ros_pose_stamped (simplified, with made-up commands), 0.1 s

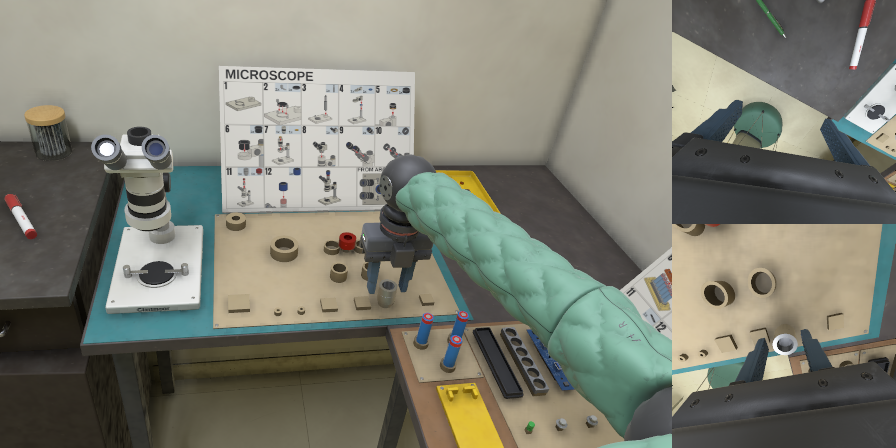R 827 -485 45, 0 0 -100, 24 -97 0, 47. L 671 236 255, 0 0 -100, 50 -87 0, 110. Camera 117 -381 680, 81 0 -59, 7 -99 10
right_pose: {position: {x: 0.8271, y: -0.4847, z: 0.0452}, orientation: {x: -0.993, y: -0.121, z: -0.001, w: 0.002}}
right_gripper: {position: 0.0467}
left_pose: {position: {x: 0.6712, y: 0.2363, z: 0.2553}, orientation: {x: 0.966, y: 0.257, z: 0.001, w: 0.000}}
left_gripper: {position: 0.1100}

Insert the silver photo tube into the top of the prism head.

right_pose: {position: {x: 0.8269, y: -0.4849, z: 0.0392}, orientation: {x: -0.993, y: -0.121, z: -0.001, w: 0.002}}
left_pose: {position: {x: 0.6710, y: 0.2366, z: 0.2550}, orientation: {x: 0.966, y: 0.257, z: 0.001, w: 0.000}}
